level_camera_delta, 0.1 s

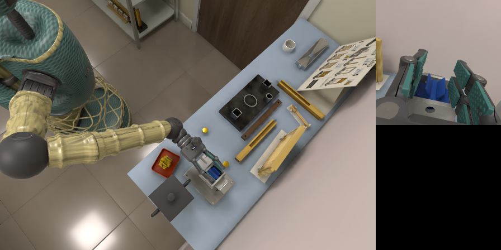R 149 898 130, 71 10 -70, -71 4 -71, 46. Base. Camera 1091, 5 94 33, 100 -5 0

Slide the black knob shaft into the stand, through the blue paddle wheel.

R489496512500500500510 B500500500
